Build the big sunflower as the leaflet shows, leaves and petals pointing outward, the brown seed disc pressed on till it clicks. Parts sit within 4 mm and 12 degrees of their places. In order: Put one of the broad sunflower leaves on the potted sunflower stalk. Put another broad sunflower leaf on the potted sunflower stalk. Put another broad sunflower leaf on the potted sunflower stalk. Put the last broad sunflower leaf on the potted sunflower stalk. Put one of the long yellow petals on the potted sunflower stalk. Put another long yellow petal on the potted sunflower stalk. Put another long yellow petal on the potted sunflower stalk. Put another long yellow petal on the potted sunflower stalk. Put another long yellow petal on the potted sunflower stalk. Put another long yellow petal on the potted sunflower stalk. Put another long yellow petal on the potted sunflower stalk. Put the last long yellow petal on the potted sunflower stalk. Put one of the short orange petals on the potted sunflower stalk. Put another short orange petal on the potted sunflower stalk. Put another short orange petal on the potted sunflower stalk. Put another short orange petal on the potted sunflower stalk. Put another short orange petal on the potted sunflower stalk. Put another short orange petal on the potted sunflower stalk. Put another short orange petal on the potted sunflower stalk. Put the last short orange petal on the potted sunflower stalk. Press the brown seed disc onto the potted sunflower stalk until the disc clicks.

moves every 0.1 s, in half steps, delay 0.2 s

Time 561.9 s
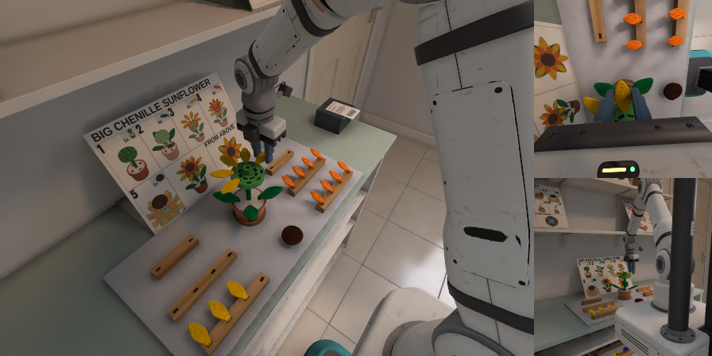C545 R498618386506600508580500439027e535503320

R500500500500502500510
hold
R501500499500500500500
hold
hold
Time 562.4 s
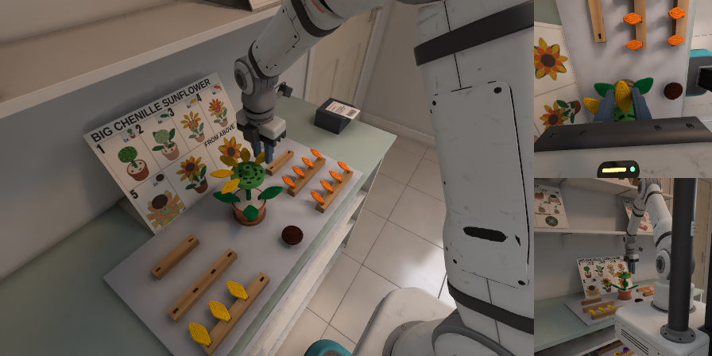C545 R498618386506600508579500439028e535503320

hold
R500494500
R500486500
R500474500
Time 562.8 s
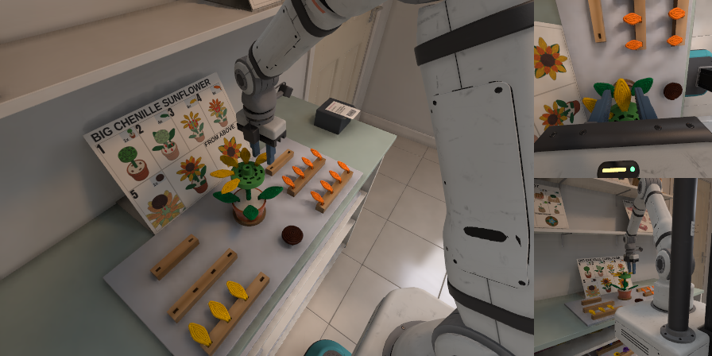C545 R498618386506600508579500439037e535503320

R500466500
R498462490
R494464472500498500500
R487478444500488500500
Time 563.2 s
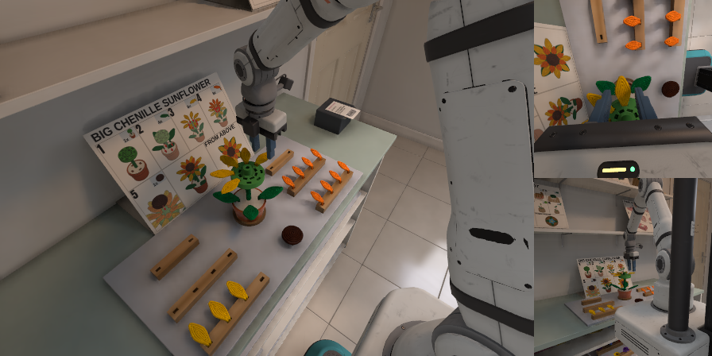C545 R498613386506600508579500439037e536502318

R483498417499472501500
R481518401496452502500
R481528401496436502500
R481534407496428502500
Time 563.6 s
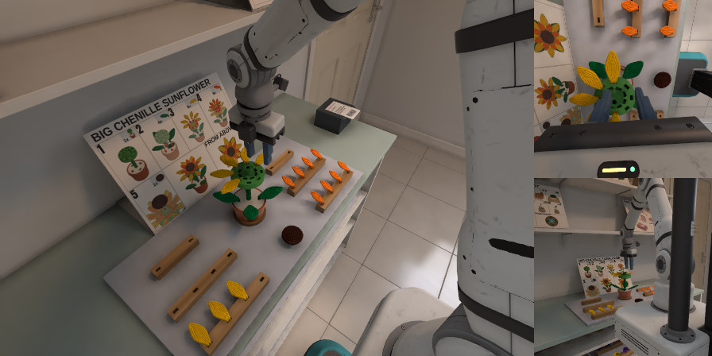C545 R496610373504600508587501450037e538497310

R481536410496424502500
R482540411494424500500
R484542413494424500500
R484544415494424500500
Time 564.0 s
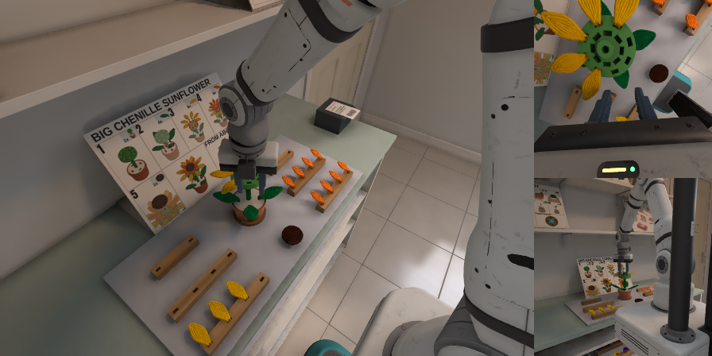C545 R492617353500600507600500500037e537494302

R484548415496426499500
R485552417496426499500
R484558415496428499500
R485566417496442499500
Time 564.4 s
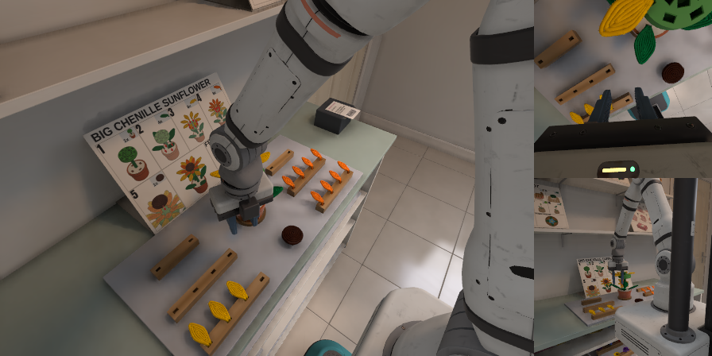C545 R488627336498600504586500552037e533494298

R487574421499462499500
R489570437499482499500
R493558461500494500500
R497540480
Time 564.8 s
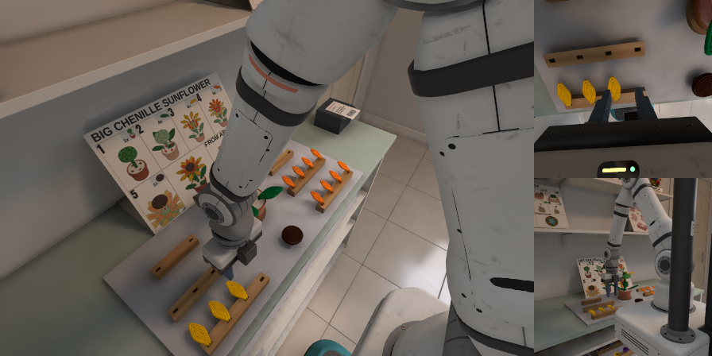C545 R485641319499600502561499579037e523499297

R498522493499500501500
hold
hold
hold
